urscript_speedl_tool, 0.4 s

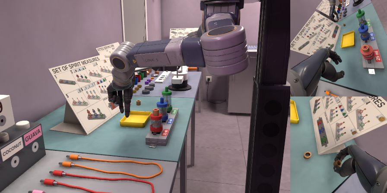R -109 382 1450, 0 100 0, -90 0 -44, 14, tips 15 31 124, 24 58 125, 6 61 125, -10 43 56, -22 42 51. L -80 313 891, 0 100 1, 27 1 -96, 30, tips 15 -24 124, 24 -69 126, 6 -70 125, -10 -40 66, -21 -39 60. Base. Camera 447, -1 28 96, 100 4 0

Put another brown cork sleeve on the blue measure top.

speedl(in_tool([0.181, -0.040, -0.063, 0.01, 0.00, -0.08]), a=5) # right
rq_move(254) # right
set_thumb([0.000, 0.000, 0.000]) # right
set_index([0.000, 0.000, 0.000]) # right
set_middle([0.000, 0.000, 0.000]) # right
set_ring([0.000, 0.000, 0.000]) # right
set_little([0.000, 0.000, 0.000]) # right
speedl(in_tool([0.000, 0.000, 0.000, 0.00, 0.00, 0.00]), a=5) # left
rq_move(173) # left
set_thumb([0.000, 0.000, 0.000]) # left
set_index([0.000, 0.000, 0.000]) # left
set_middle([0.000, 0.000, 0.000]) # left
set_ring([0.000, 0.000, 0.000]) # left
set_little([0.000, 0.000, 0.000]) # left
set_base([0.000, 0.000, 0.000])
